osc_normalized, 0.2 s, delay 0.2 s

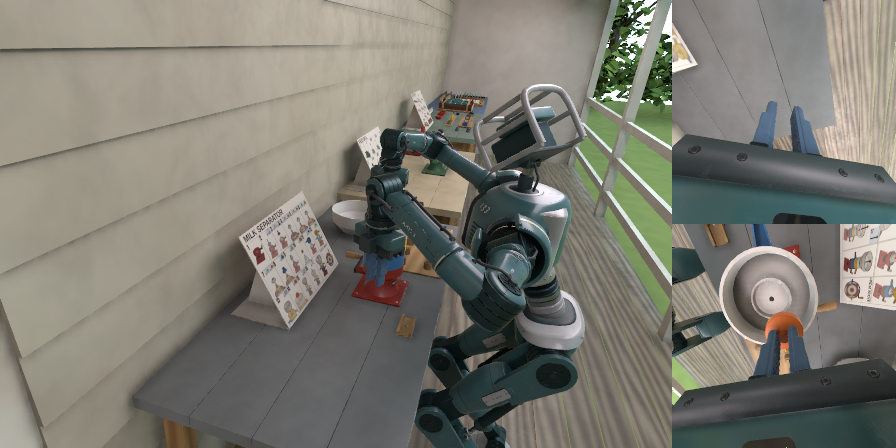R 409 -31 1013, 0 -1 -100, 100 0 0, 12. L 332 400 1002, 1 0 -100, -87 50 -1, 19. Base. Camera 154 1232 1497, 29 -87 -40, -94 -33 4

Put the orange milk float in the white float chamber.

[-0.007, 0.011, 0.000, 0.005, -0.005, -0.002, 1.00, 0.000, 0.000, 0.000, 0.000, 0.000, 0.000, 0.65, 0.000, 0.000, 0.000]
